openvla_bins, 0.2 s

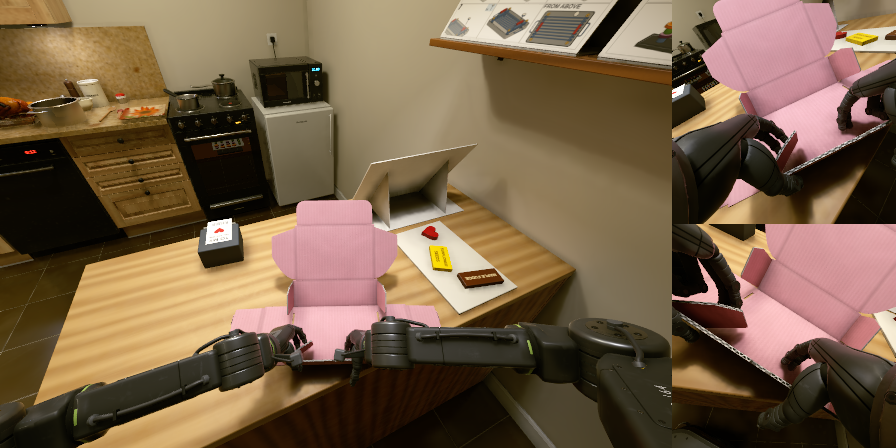R 34 310 600, -23 88 41, -5 -43 90, 66, tips 13 0 105, 20 79 105, 5 79 105, -8 34 55, -18 33 50. L -79 287 591, 36 76 54, 5 56 -83, 39, tips 12 -15 105, 20 -73 105, 5 -59 106, -8 -34 56, -18 -32 50. Base. Head -4 39. Camera 1484, 0 -78 -63

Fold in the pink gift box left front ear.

128 128 128 128 128 128 228 128 128 128 128 128 128 128 128 128 128 128 128 128 128 128 132 129 126 128 128 128 93 129 115 126 128 133 128 128 125 127 128 128 127 129 127 127 128 128 128 128 128
